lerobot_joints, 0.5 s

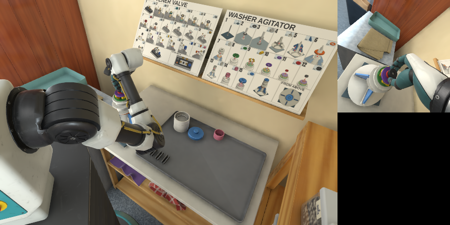R joints 17 30 120 45 -95 -6, 468 -283 279, 1 0 -100, 88 47 0, 24, tips 15 31 124, 24 70 125, 6 70 125, -10 40 65, -22 39 59. Torso joints 426. Base. Camera -299 -286 820, 70 -22 -68, -27 -96 3
{"j1.pos": 17.3, "j2.pos": 30.2, "j3.pos": 119.9, "j4.pos": 44.9, "j5.pos": -94.8, "j6.pos": -6.4, "grip.pos": 25, "thumb_x.pos": 15.2, "thumb_y.pos": 30.5, "thumb_z.pos": 124.1, "index_x.pos": 23.9, "index_y.pos": 69.5, "index_z.pos": 125.0, "middle_x.pos": 6.0, "middle_y.pos": 69.8, "middle_z.pos": 125.0, "ring_x.pos": -9.8, "ring_y.pos": 40.3, "ring_z.pos": 64.5, "little_x.pos": -21.5, "little_y.pos": 39.1, "little_z.pos": 58.5, "t1.pos": 425.6, "forward.pos": 0.0, "left.pos": 0.0, "turn_left.pos": 0.0}

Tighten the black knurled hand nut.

{"j1.pos": 17.4, "j2.pos": 18.6, "j3.pos": 122.2, "j4.pos": 21.1, "j5.pos": -100.6, "j6.pos": 5.7, "grip.pos": 7, "thumb_x.pos": 20.7, "thumb_y.pos": 71.5, "thumb_z.pos": 102.3, "index_x.pos": 21.2, "index_y.pos": 47.3, "index_z.pos": 117.9, "middle_x.pos": 5.2, "middle_y.pos": 49.3, "middle_z.pos": 116.5, "ring_x.pos": -9.8, "ring_y.pos": 40.3, "ring_z.pos": 59.0, "little_x.pos": -20.0, "little_y.pos": 40.0, "little_z.pos": 54.3, "t1.pos": 425.6, "forward.pos": 0.1, "left.pos": 0.0, "turn_left.pos": 0.0}
